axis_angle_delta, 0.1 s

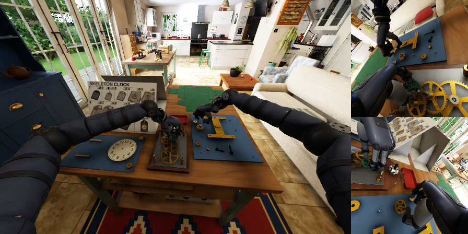R 684 -111 76, 3 3 -100, 59 81 4, 13, tips 17 27 106, 17 67 107, 6 43 75, -10 40 66, -22 39 60. L 575 42 60, 0 0 -100, -56 83 0, 25, tips 15 -27 124, 24 -66 126, 6 -67 125, -10 -40 66, -22 -39 59. Base. Camera 137 5 510, 80 5 -60, 6 -100 0

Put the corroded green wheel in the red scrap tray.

right position: 0.0 0.1 -2.1; thumb: 0.0 0.0 0.0; index: -0.1 0.0 0.0; middle: 0.0 0.0 -0.1; ring: 0.0 0.0 0.0; little: 0.0 0.0 0.0
left position: 0.0 0.0 0.0; gripper: 1.3; thumb: 0.0 -0.5 0.0; index: 0.0 0.5 0.0; middle: 0.0 1.0 0.1; ring: 0.0 0.0 0.0; little: 0.0 0.0 -0.1
